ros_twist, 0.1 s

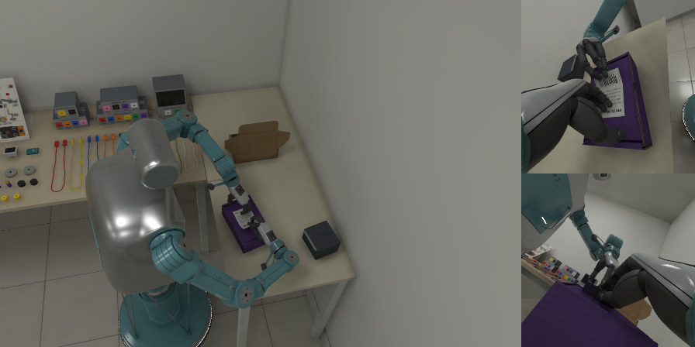R 425 -58 893, -24 84 -49, -2 50 87, 3, tips 14 36 125, 20 51 126, 4 57 123. L 405 46 888, -9 13 -99, -53 83 16, 49, tips 16 -14 125, 21 -78 125, 4 -78 125. Base. Camera -21 -885 2387, 31 55 -78, 90 -42 6

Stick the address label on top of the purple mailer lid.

right_twist: {linear: {x: 0.000, y: 0.000, z: 0.000}, angular: {x: 0.00, y: 0.00, z: 0.00}}
right_gripper: {position: 0.024}
right_thumb: {thumb_x: -0.001, thumb_y: -0.022, thumb_z: 0.000}
right_index: {index_x: -0.001, index_y: -0.028, index_z: 0.000}
right_middle: {middle_x: 0.000, middle_y: 0.000, middle_z: 0.000}
left_twist: {linear: {x: 0.000, y: 0.000, z: 0.000}, angular: {x: 0.00, y: 0.00, z: 0.00}}
left_gripper: {position: 0.053}
left_thumb: {thumb_x: 0.000, thumb_y: 0.000, thumb_z: 0.000}
left_index: {index_x: 0.000, index_y: 0.000, index_z: 0.000}
left_middle: {middle_x: 0.001, middle_y: -0.010, middle_z: 0.010}
cmd_vel: {linear: {x: 0.000, y: 0.000}, angular: {z: 0.00}}
